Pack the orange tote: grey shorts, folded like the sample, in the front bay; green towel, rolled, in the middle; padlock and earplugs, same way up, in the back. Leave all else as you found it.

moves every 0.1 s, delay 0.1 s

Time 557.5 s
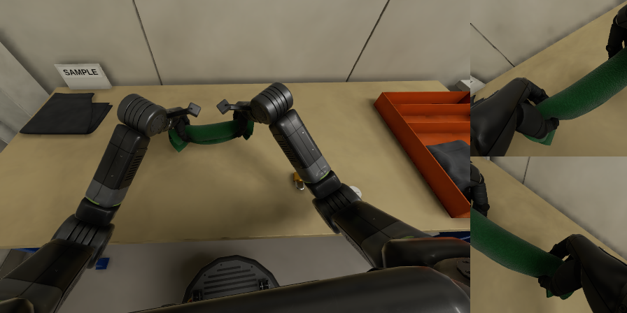C554 R503615361483598501481496598017t516529624i521561626m504561625r487556622l472557609e564614293 L462615356517598505508504400013t516470625i522442626m504443626r487448622l472447609e418612274 E492552

R499494507 L499494507501500500500
R499496503 L499497504501500500500
R500498501 L499498501
hold
hold
hold
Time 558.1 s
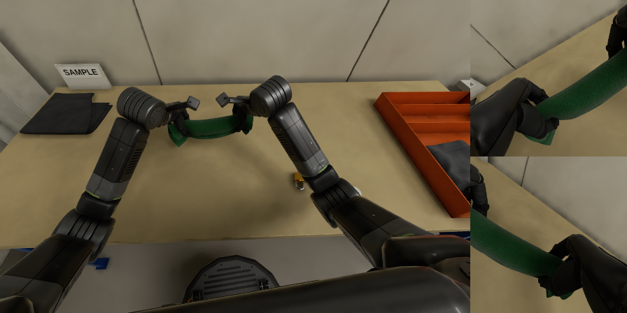C554 R503613364483598501481495598017t516529624i521561626m504561625r487556622l472557609e563612296 L462613359517598506508505400013t516470625i522442626m504443626r487448622l472447609e418611277 E492552

R499498503 L500499504
R499498509 L499498509
R497497516 L498497516
R497498520e499487513 L497497520499500500500
R496497524499500500500e503482517 L496497524
R498497526e500481517 L496496526499500500500
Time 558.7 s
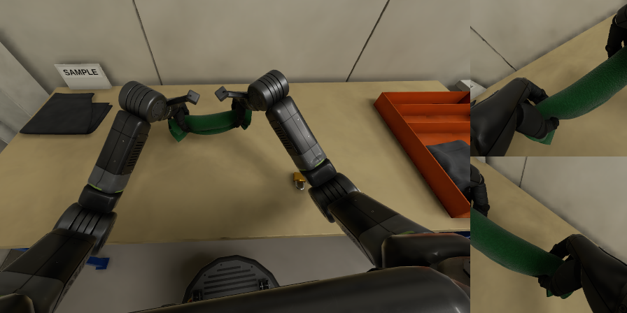C554 R502612370483598501481495598017t516529624i521561626m504561625r487556622l472557609e562609299 L461613365517598506508504400013t516470625i522442626m504443626r487448622l472447609e419608280 E492552

R497496527e494483515 L496496527
R496496527500500501500e495482516 L497496527e499480517
R496497525e498480516 L496497525500500500500e495478517
R497497522499500500500e496481514 L495496523e498480515
R497496517e493486510 L497496518499500499500
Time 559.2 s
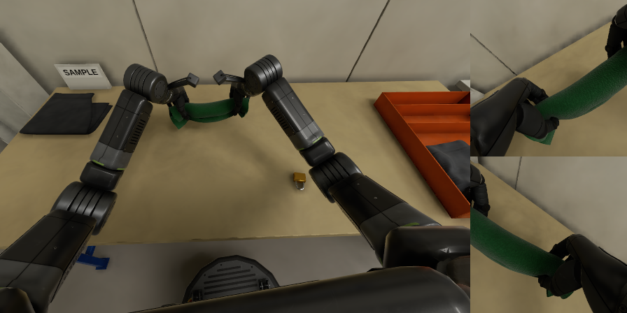C554 R500612384482598499481497598017t516529624i521561626m504561625r487556622l472557609e561600307 L459612378516599504508503400013t516470625i522442626m504443626r487448622l472447609e420599288 E492552

R498497512 L499497512
R500498506 L499498505
R500498502
hold
L500499499
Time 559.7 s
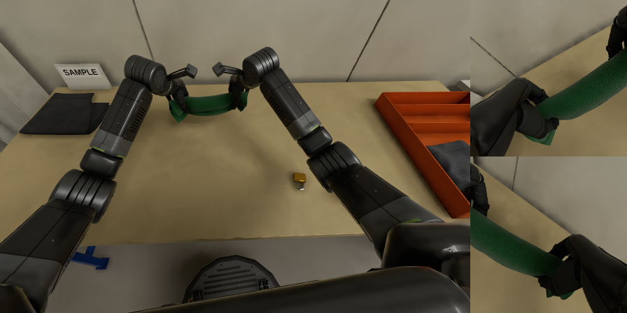C554 R499611390482598499481498598017t516529624i521561626m504561625r487556622l472557609e558595310 L458611384517598503508502400013t516470625i522442626m504443626r487448622l472447609e422595292 E492552

hold
B500497499
B499488497
B498475493
B497462489
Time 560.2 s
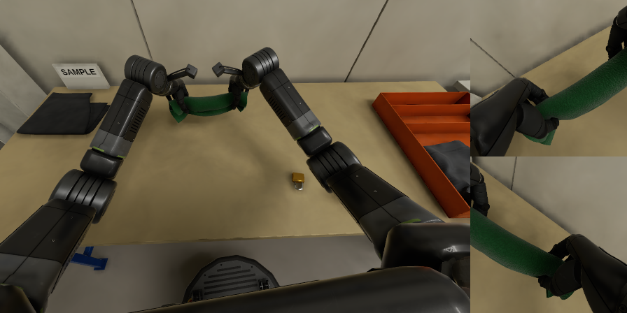C554 R500611390483599499481498598017t516529624i521561626m504561625r487556622l472557609e559595310 L459611384518598503508502400013t516470625i522442626m504443626r487448622l472447609e422595292 E492552

B496452485
B495445483
B495441482
B495439482
B495441483
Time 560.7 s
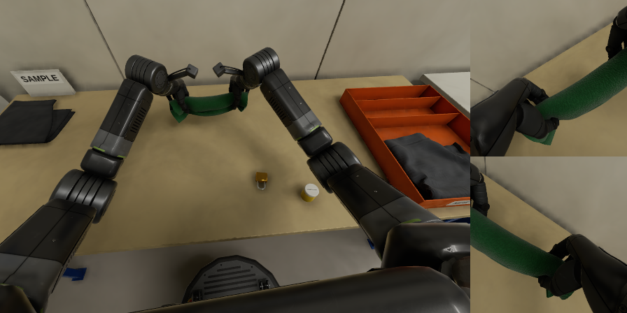C554 R499611390482598499481498598017t515529624i521561626m504561625r487556622l472557609e555595310 L458611384517598503508502400013t516470625i522442626m504443626r487448622l472447609e418595291 E492552

B495446484
B496454486
B497464489
B498477493
B499490497
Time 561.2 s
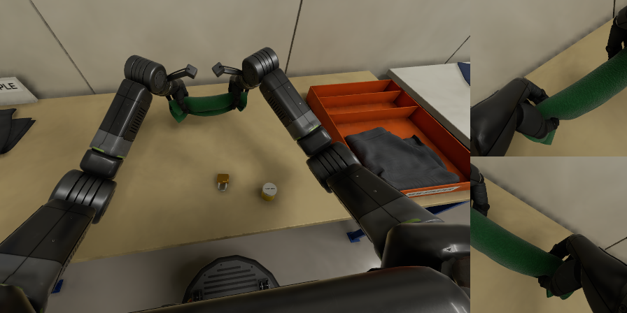C554 R498611390482598499481498598017t515529624i521561626m504561625r487556622l472557609e555595310 L457611384517599503508502400013t516470625i522442626m504443626r487448622l472447609e418595291 E492552

B500495500
B501493501
B501486500
B501479499
B500472499
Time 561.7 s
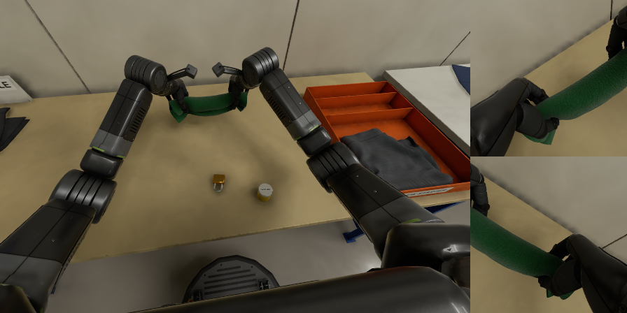C554 R500611390483599499481498598017t515529624i521561626m504561625r487556622l472557609e559595310 L459611384518598503508502400013t516470625i522442626m504443626r487448622l472447609e422595292 E492552

B500466500
B501461500
B501456500
B501452500
B501446500
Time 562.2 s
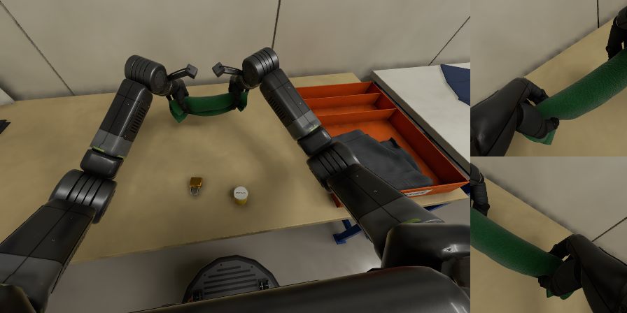C554 R499611390483598499481498598017t515529624i521561626m504561625r487556622l472557609e557595310 L458611384517598503508502400013t516470625i522442626m504443626r487448622l472447609e420595292 E492552

B502442500
B501439500
B501436500
B501434500
B502431500
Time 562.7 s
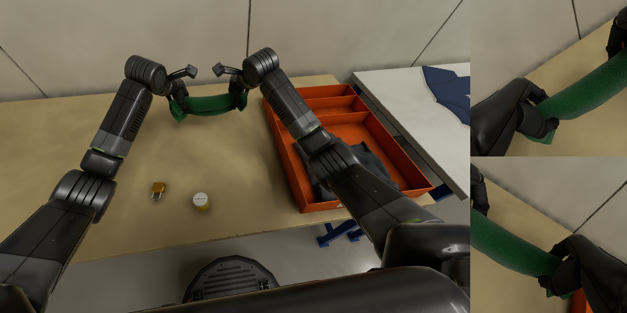C554 R499611390483598499481498598017t515529624i521561626m504561625r487556622l472557609e555595310 L458611384517598503508502400013t516470625i521442626m504443626r487448622l472447609e418595291 E492552

B502431500
B502428500
B501429500
B501429500
B501430499
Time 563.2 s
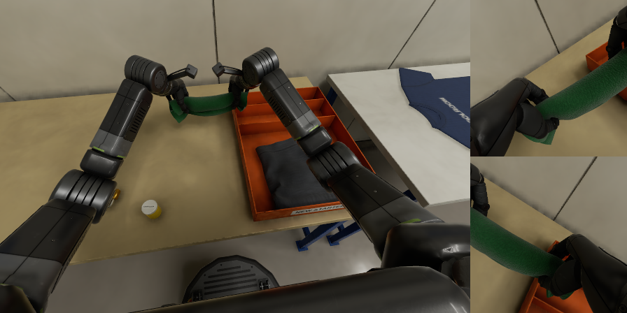C554 R499611390482598499481498598017t515529624i521561626m504561625r487556622l472557609e555595309 L458611384517598503508502400013t516470625i521442626m504443626r487448622l472447609e418595291 E492552

B502432499
B502433500
R499499499 B502436501
B501440500
B501443499
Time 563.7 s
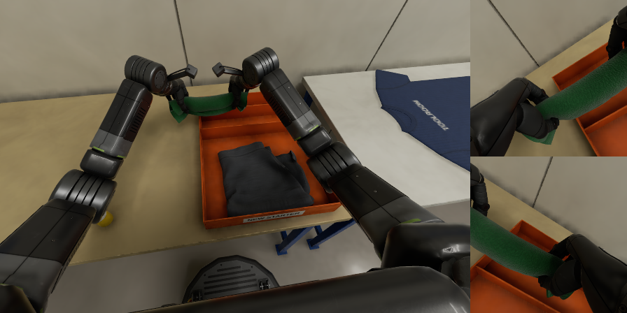C554 R499611390482598499481498598017t515529624i521561626m504561625r487556622l472557609e555595310 L458611384517598503508502400013t516470625i522442626m504443626r487448622l472447609e418595291 E492552

B501447500
B501451500
B501457500
B501463500
B501468500
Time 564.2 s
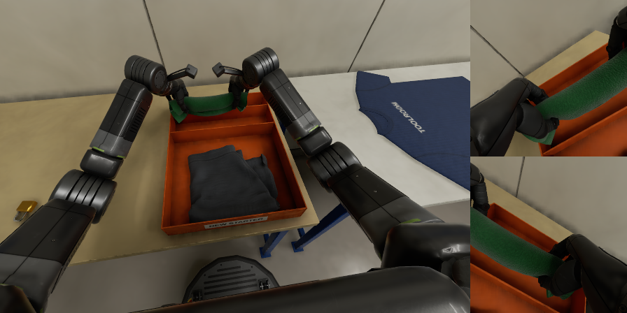C554 R499611390482598499481498598017t515529624i521561626m504561625r487556622l472557609e556595310 L458611384517599503508502400013t516470625i521442626m504443626r487448622l472447609e419595291 E492552

B500473500
B500480500
B500487500
B501493500
hold
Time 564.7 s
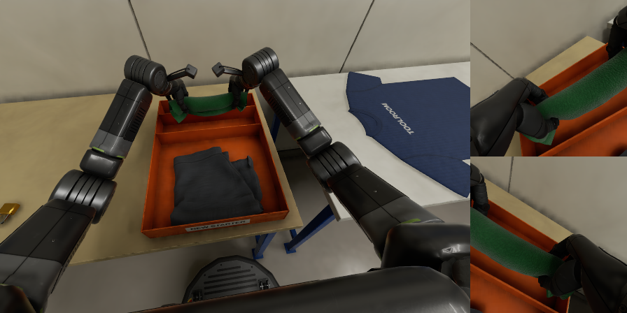C554 R499611390482598499481498598017t515529624i521561626m504561625r487556622l472557609e557595310 L458611384517598503508502400013t516470625i521442626m504443626r487448622l472447609e420595292 E492552

hold
hold
hold
hold
hold
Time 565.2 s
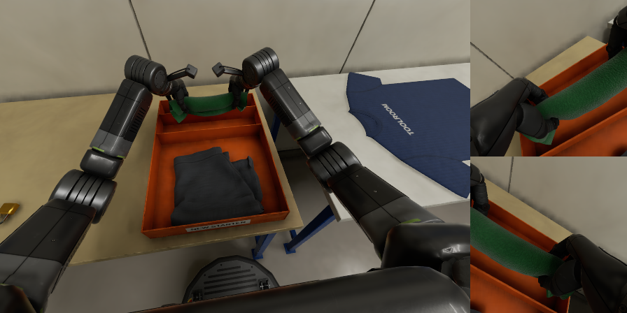C554 R499611390482598499481498598017t515529624i521561626m504561625r487556622l472557609e559595310 L458611384517598503508502400013t516470625i521442626m504443626r487448622l472447609e422595292 E492552

hold
hold
R498501500 L499501500
R497503501 L497503501
R495506502499500500500 L495507502499500500500
R494509502 L494509502
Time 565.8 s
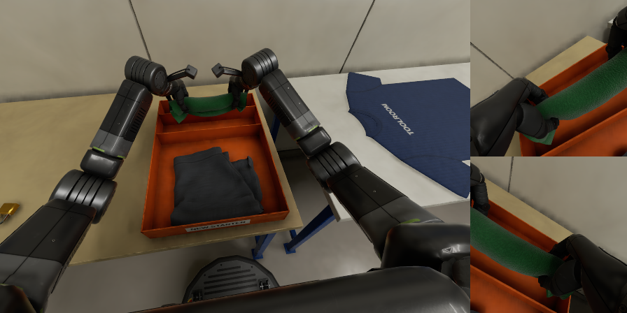C554 R499612390482598499481498598017t515529624i521561626m504561625r487556622l472557609e558595310 L458612385517598503508502400013t516470625i521442626m504443626r487448622l472447609e422595292 E492552

R494512502499500499500 L494512502499499500500
R496513502 L495513502
R498514501499500500500 L497514501499500500500
R499515500 L499514500
R500515500499500500500 L500515500
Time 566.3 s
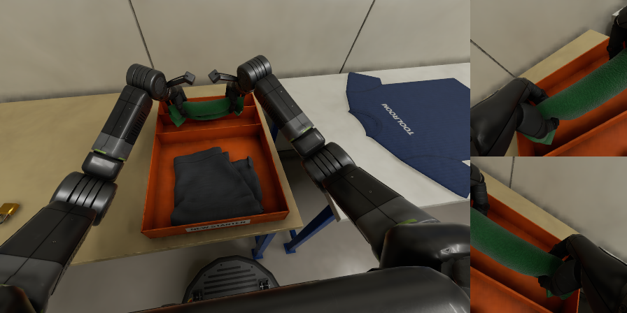C554 R496618392483599497481500598017t515529624i521561626m504561625r487556622l472557609e555596310 L455618386517598501509500400013t516470625i521442626m504443626r487448622l472447609e422596291 E492552

R500515500 L500515499
R500514499 L500514499499500500500
R500513499 L499513499
R500510499 L500510499
R501507499499500500500 L500507499
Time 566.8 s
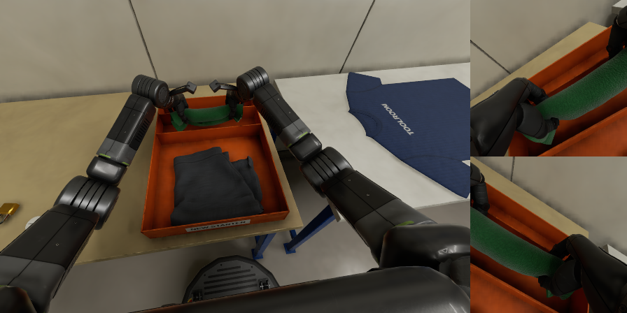C554 R496626392483598496481501598017t515529624i521561626m504561625r487556622l472557609e555598308 L455626386517598500508498400013t516470625i522442626m504443626r487448622l472447609e423598290 E492552

hold
L500500499
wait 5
L500498499
hold
hold
hold
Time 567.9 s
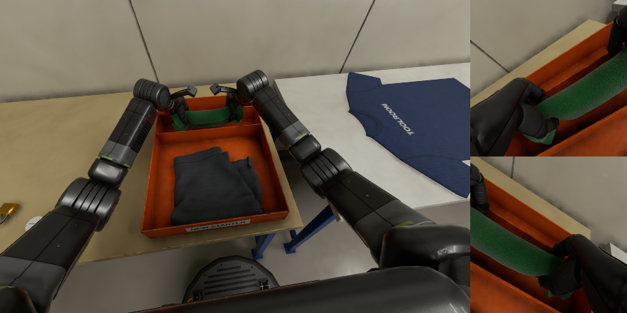C554 R496629392483598495481502598017t515529624i521561626m504561625r487556622l472557609e554599308 L455629386517598500508499400013t516470625i521442626m504443626r487448622l472447609e423599289 E492552

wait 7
R500500499 L500500498
R500501498 L500502498
R500503498 L500504499499500499500
R501504499 L500504499
R501505499499501500500 L501504499
R501505499 L501504499
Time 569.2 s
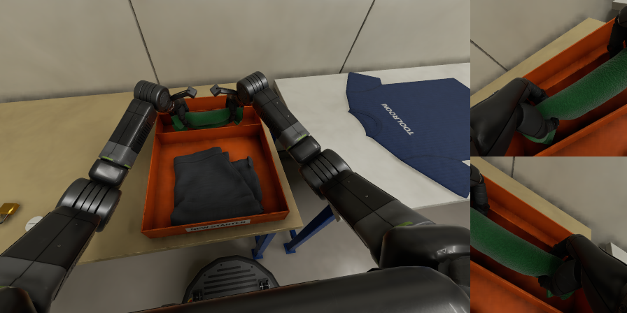C554 R496630392483598495481502598017t515529624i521561626m504561625r487556622l472557609e554599308 L455630386518598499508497400013t516470625i522442626m504443626r487448622l472447609e423599289 E492552

R500505499 L500505499
R500505499 L500505499499500500500
R500505498 L500505498
R501505499 L500504499
R501505499 L500504499
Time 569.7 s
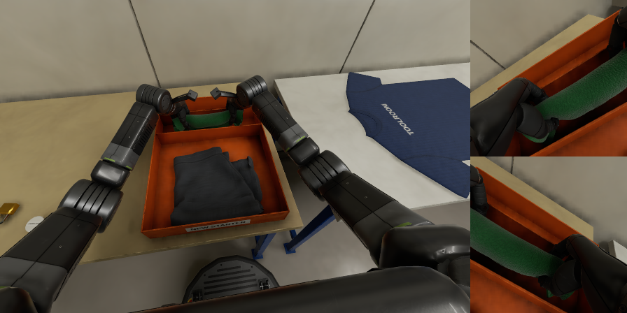C554 R496633392483598494482503598017t515529624i521561626m504561625r487556622l472557609e554600307 L455633386518598498508496400013t516470625i522442626m504443626r487448622l472447609e424600289 E492552

R500505499499500500500 L500505499
R500505499 L500505499
R500504500 L500505499499500500500
R500504500 L500504500
R500505500 L500504500
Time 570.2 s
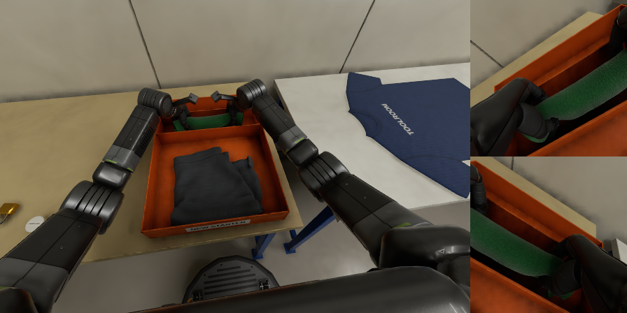C554 R496636392483598493482504598017t515529624i521561626m504561625r487556622l472557609e553600307 L455636386518598498508496400013t516470625i522442626m504443626r487448622l472447609e424601288 E492552

R500505499 L500504500
R500504499 L500505499
R500504500 L500505500
R501505500499500500500 L500505500499500500500
R501505500 L500505500
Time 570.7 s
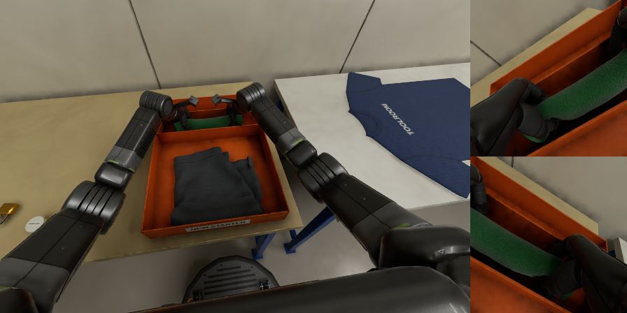C554 R496639392483598493482504598017t515529624i521561626m504561625r487556622l472557609e553601306 L455639386518598497508496400013t516470625i522442626m504443626r487448622l472447609e425601288 E492552

R500503500 L501503500
R500502500 L500502499
L500500499
L500500499
hold
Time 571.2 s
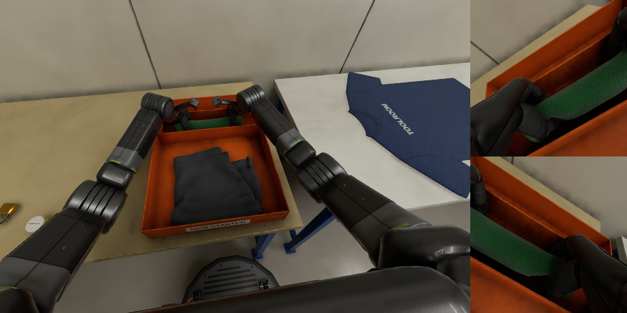C554 R496642392483598492482505598017t515529624i521561626m504560625r487556622l472557609e552601307 L455641387518598496508495400013t516470625i522442626m504443626r487448622l472447609e425601289 E492552

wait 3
R501498498
R501497496t499496500i500504500m500506501r500506501l499506502
R501494496t499486501i501517501m500515502r500521502l498517502
R500490497t500478500i500525500m500520501r501526501l500528500
R500486498t500481499i500522499m500522499r501526499l501522499
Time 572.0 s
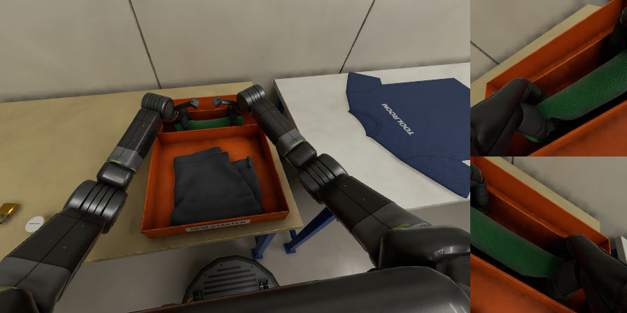C554 R496641391483598492482505598034t515521625i521571626m504568626r487568623l471568612e553601306 L455642387518598496508495400013t516470625i522442626m504443626r487448622l472447609e426601289 E492552

R500485500t500486499m500521498l500516498
R499481500t500482499m500523498r500506499l501507498
R499480500t500476499m500525498r500507499l501505499
R500480500t501472498m500527498r500508498
R500482501t501468497m500529497r500508498
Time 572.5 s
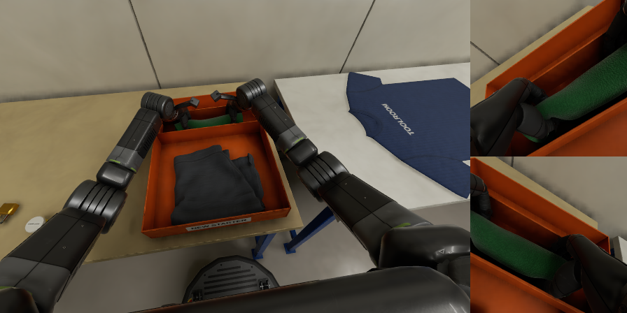C554 R496636391483598490482507598042t515523625i521588625m504573625r488585622l472591609e553600307 L455641387518598497508495400012t517470625i522442626m504444625r487448622l472447609e425601289 E492552

R500483501t501464496m500531496r499508498
R500483501t501459495m499531496r499508499
R501483500t501455494m499533495
R501483500t502454494m499533494
R501482500t502455494m499532494
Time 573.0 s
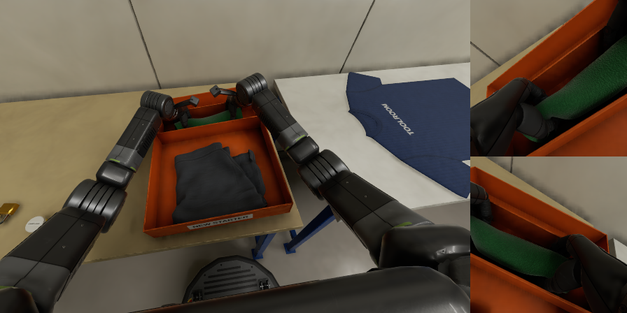C554 R496631391483598492483505598041t516528625i521588625m505580626r487591621l473589609e553599307 L455640387519598497508495400011t517470624i521443626m504445625r487448622l472447609e425600289 E492552

R500481501t503456495
R500481501t503458496r500500499
R501485499t504461495r500498500
R501492497t499504501i500495500m500489502r500493501l500497500
R501493498t497530503i500488500m500475504r500490501l500496500
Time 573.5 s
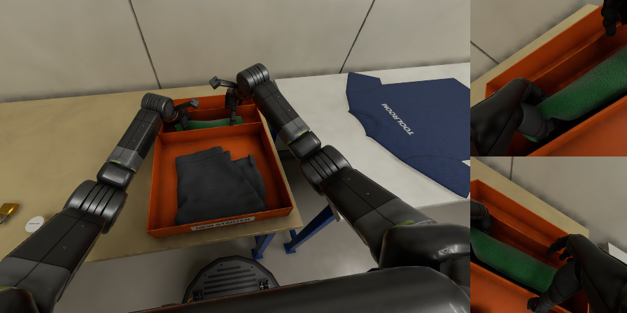C554 R496624392483598493482504598096t520488621i521588625m504610620r487592621l473589609e554597309 L455642387518598496508495401012t517470625i521443626m504444626r487448622l472447609e426601289 E492552

R500494499t496513503i500501500m500488504r500498501l499502499
R500495499t497505500m500493502
Rt499496499m500498501l499507498
hold
hold
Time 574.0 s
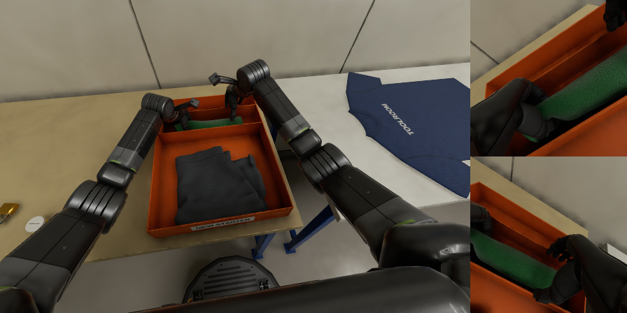C554 R496622391483598492482505598069t515505624i521588625m504590625r487588622l473587610e554596310 L455642387518598496508495400012t517470625i521443626m504444626r487448622l472447609e426601289 E492552

hold
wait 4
L500498496t499498500i500501500m500499500r500500499l500499500
L501497494t498506501i500491501m500490501r499490501l498490502
L501494494t498518501i500481501m500481501r499473501l499477503
L501489496t499523499i499472499m500471499r500469500l499469500
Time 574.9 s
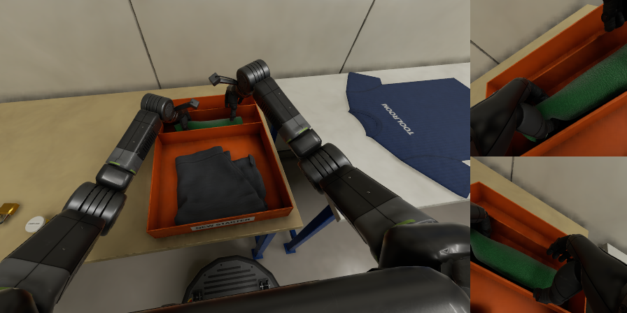C554 R496622391483598492482505598068t515506624i521588625m504589625r487588622l473588609e554596310 L455641385518598496508495400020t516473625i522438627m504438626r487443623l471441611e425602288 E492552

L500486498t500520498i499477498r501478499l502479499
L500485499t500517498m500489499r501489499l502488498
L501481500t500523498m500486500r501493499l502492498
L500481500t500527498m500482500r501492499l500493498
L500484499t501530498m499479500r501491499l500494498
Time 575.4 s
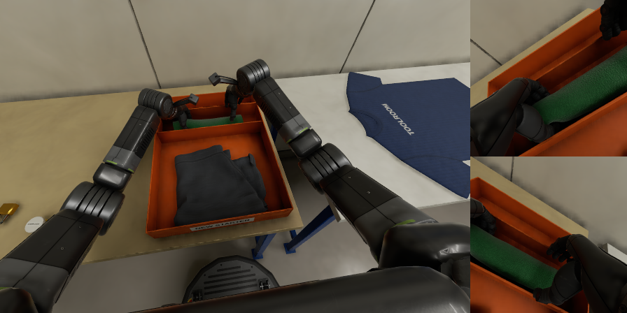C554 R496622391483598492482505598068t516506624i521588625m504589625r487588622l473588609e554596309 L455636384518598496509494401042t515477624i521412625m505428625r487419623l473414610e424601288 E492552

L499485499t501536497m499477499r501489498
L500486499t502540496m499475498r500488498
L500485500t503544495m499472497r500489498
L500484499t504544495m498470496r500489498
L500484499t505543495m498468495r500489498
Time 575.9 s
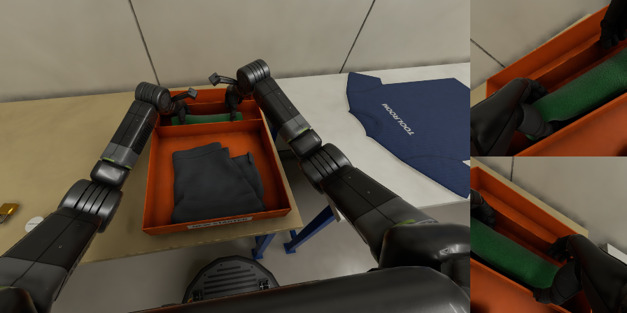C554 R496622391483598492482505598068t516506624i521588625m504589625r487588622l473588609e554596309 L455631385518598496509495401042t513474625i521411625m505423626r488413622l473411609e424600288 E492552

L500485499t507542495m498467494
L500486499t508542495r500491498
Rt499499501 L500486499t509540495r499493498
L501486499t510539496
L501487499t509537496m498472493r499495498
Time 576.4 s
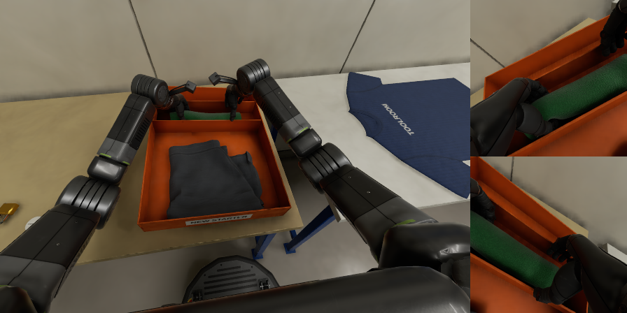C554 R496622391483598492482505598067t515506624i521588625m504589625r487588622l473588609e554596309 L455626385519598496509494401041t515470624i521411625m504418626r488408621l473411609e423598290 E492552

L501488499t508536497r499496499
L501489499r499498499
L501490499t507538499r499498500
L501492498m499472494r499499500
Lr499499500
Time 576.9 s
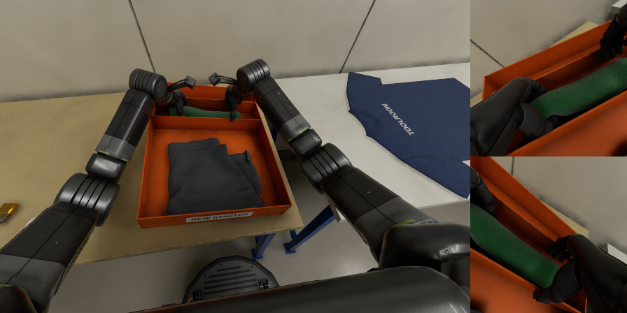C554 R496622391483598492482505598070t515504625i521588625m504589625r487588622l473588609e554596309 L455623385518598496509495401037t516466622i521411625m504417625r488407621l473411609e423597291 E492552

L500495498t506539499r499501500
Rt500502499 Lt505539499
Lm499471494r499501500
Lr500502501
Rt501504500 Lt504539499
Lm498471494r501502501
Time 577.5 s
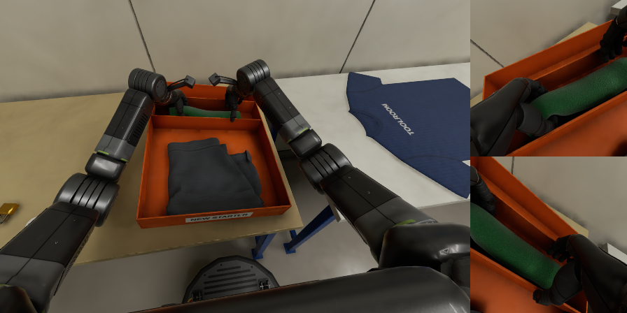C554 R496622391483598492482505598071t515503624i521588625m504589625r487588622l473588609e554596309 L455622385518598497509495400037t517466622i521411625m505417625r487409621l473411609e423597291 E492552

Lt503539499
Rt500505500 Lm498471494
hold
Rt500505501
Rt500505501 Lt502539500
Rt500505501
Lm498473494
hold
hold
Lt502538499
Rt499505500
Lm499474493
hold
Lt501539499
hold
hold
Rt499504500 Lt501539500
Lm500472494
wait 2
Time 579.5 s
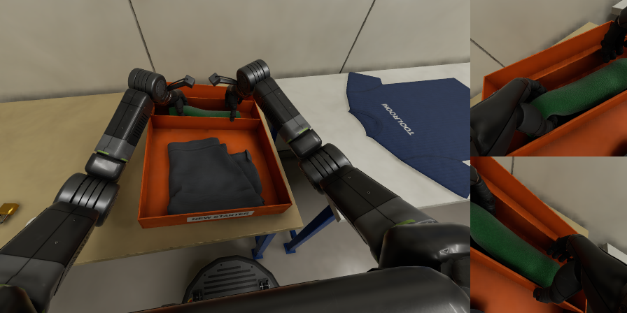C554 R496622391483598492482505598068t515506624i521588625m504589625r487588622l473589609e554596309 L455622385519598497509495401037t516465621i521411625m504417625r487411622l473410609e423597291 E492552

Rt500503499 Lm500471494
hold
hold
hold
hold
Rt500503501 L501496498m499472494
hold
hold
hold
hold
hold
hold
Rt500504500
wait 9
Lm499473493
hold
Rt499503500
Lm499472494
hold
hold
hold
hold
Lm500472494
hold
hold
hold
hold
Lm499472494
hold
hold
Rt500504500
hold
Rt500504501
L501497498
L501499498
L501501498
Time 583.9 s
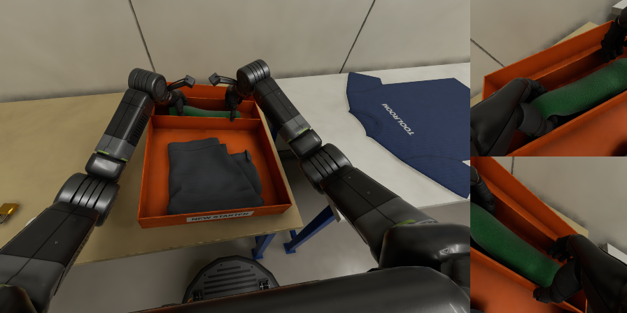C554 R496622391483598492482505598068t515505625i521588625m504589625r487588622l473589609e554596309 L455623385519598496509495401037t516465621i521411625m504416626r488411622l473410609e423597291 E492552

Rt500504500 L501502498
L501503498
L501503498
Rt501504499 L502503498m499473493
Rt501503499 L502503498
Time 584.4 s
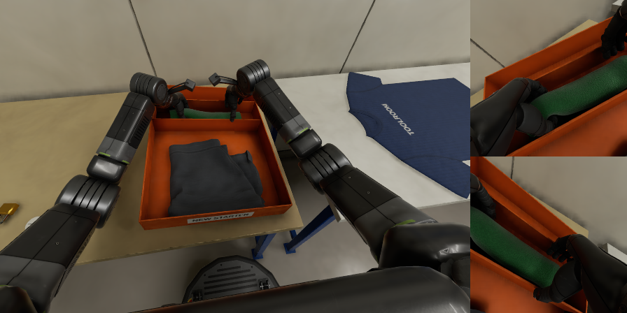C554 R496622391483598492482505598067t515507625i521588625m504589625r487588622l473589609e554596309 L455626385519598496509494401037t516465621i521411625m504416626r488411622l473410609e423598290 E492552

L501503498
Rt500498500 L500502498m498472494
Rt500496500 L500502499
L500502499
Rt500498500 L500503499m497472494
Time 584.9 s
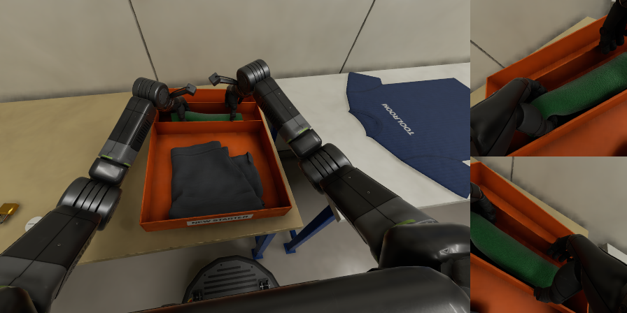C554 R496622391483598492482505598067t515507624i521588625m504589625r487588622l473589609e554596309 L455629385519598496508494401037t516466621i521411625m505417625r488411622l473410609e424599289 E492552

L500502498
L500502498t502539499
L501502499m497472494
L501503499
L501502499
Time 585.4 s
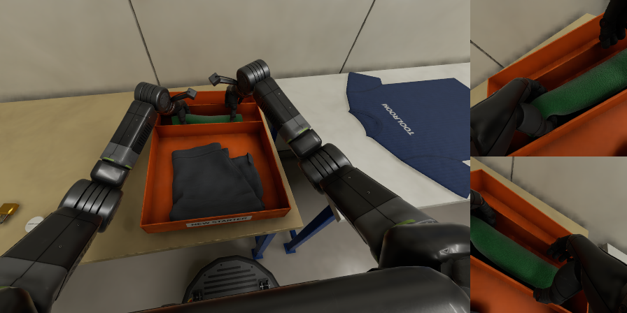C554 R496622391483598492482505598068t515505624i521588625m504589625r487588622l473589609e554596309 L455633385519598496508494400037t516465621i521411625m505416626r488411622l473410609e424600289 E492552

L500501499t502539500m497472494
L500500499
L500499499m496472494
L500498499
Lm496473493
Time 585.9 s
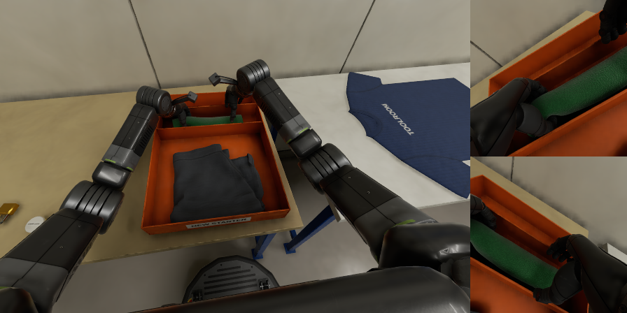C554 R496622391483598492482505598068t515505624i521588625m504589625r487588622l473589609e554596309 L455635385519598495508494400037t515466621i521411625m504416626r488411622l473410609e424601288 E492552

hold
Lm497474493
hold
hold
Lm497472494
hold
hold
hold
hold
Lm498471494
hold
hold
hold
hold
hold
hold
hold
hold
Lm498473494
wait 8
L500497499
L500498499m499473493
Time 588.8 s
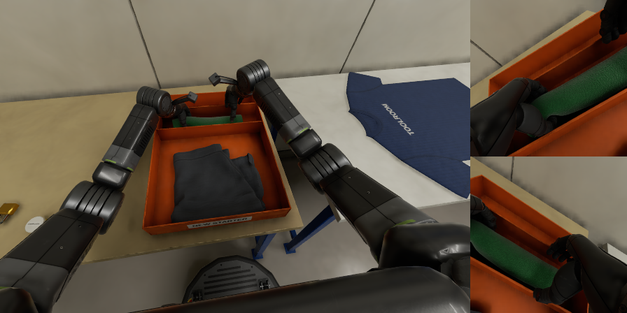C554 R496622391483598492482505598068t515505624i521588625m504589625r487588622l473589609e554596309 L455635385519598496508494401037t515466621i521411625m504416626r488411622l473410609e424601288 E492552

L501499499
L500498499
L500499499
L500499499m498472494
L500499499
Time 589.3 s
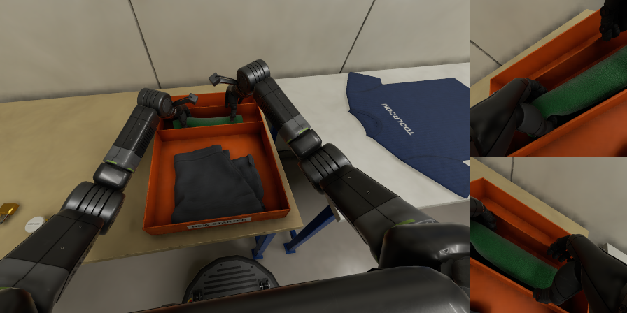C554 R496622391483598492482505598068t515505624i521588625m504589625r487588622l473589609e554596309 L455637385519598496508494401036t516466621i521411625m505417625r488411622l473410609e424601288 E492552

L500498499
L500498499m497471494
L500499499t502539499
L500499500
L500499500m497471494
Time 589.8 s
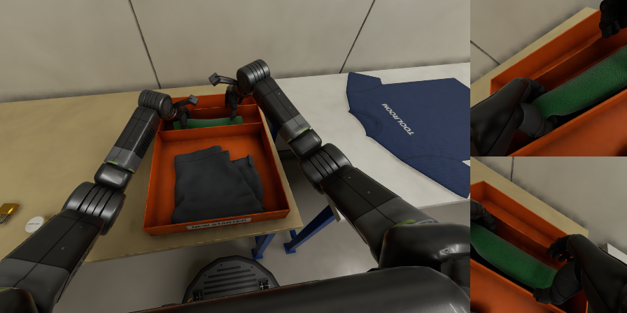C554 R496622391483598492482505598068t515505624i521588625m504589625r487588622l473589609e554596309 L455638384519598495508493401037t516466621i521411625m504417625r488411622l473410609e425601288 E492552

L500498500t502539500
L500499499
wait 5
Lm497473493
hold
hold
Lm497472494
hold
hold
Lm498471494
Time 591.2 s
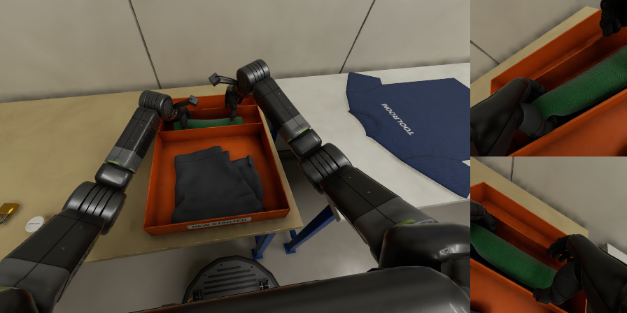C554 R496622391483598492482505598068t515505624i521588625m504589625r487588622l473589609e554596310 L455639385519598495508493401037t515466621i521411625m504416626r488411622l473410609e425601288 E492552

L500499499
hold
hold
hold
hold
Lm498472494
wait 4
Lm498473493
hold
hold
Lt500526502i500505500m499495499r500503500l500503500
L500500499t500517503i500511500m500507500r500509500l500508500
Lt500513502i500513500m500511500r500511500l500510500
Lt500509501i500512500m500510500r500512500
Lt500505501i500511500m500505500r500512500l499508499
Lt500501501i500504500m500503500r500505500l499504500
